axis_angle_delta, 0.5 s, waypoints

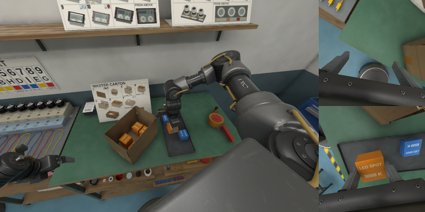R 452 -319 138, -1 -7 -100, 97 -23 0, 57. L 485 269 202, 31 -10 -94, -3 -99 10, 110. Base. Head -29 45. Camera 121 -40 754, 61 -34 -71, -49 -87 0

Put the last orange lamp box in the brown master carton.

right position: 1.8 11.4 10.2; rotation: 0.01 0.02 -1.00 31.5; gripper: 4.8
left position: 0.0 0.0 0.0; rotation: 0.46 0.60 -0.66 0.1
base: 0.0 0.0 0.0
